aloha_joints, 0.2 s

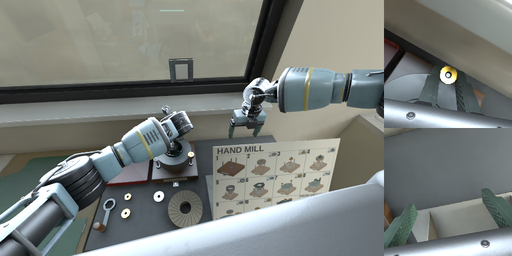R joints 112 48 -121 93 -82 68 -132, 485 -320 962, -2 -1 -100, -12 -99 1, 97. L joints 73 -2 -77 64 24 -80 78, 593 -33 921, 59 11 -80, 19 -98 0, 23. Torso joints 507. Base. Head -12 45. Camera 107 -17 1435, 69 -15 -71, -21 -98 0
[1.277, -0.043, -1.351, 1.121, 0.422, -1.404, 1.359, 0.21, 1.958, 0.837, -2.120, 1.616, -1.436, 1.194, -2.311, 0.88, 0.507, 0.000, 0.000, 0.000, -0.210, 0.784]

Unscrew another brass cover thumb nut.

[1.284, -0.111, -1.342, 1.028, 0.397, -1.470, 1.467, 0.35, 1.961, 0.838, -2.120, 1.619, -1.437, 1.195, -2.309, 0.88, 0.506, 0.000, 0.000, 0.000, -0.208, 0.785]
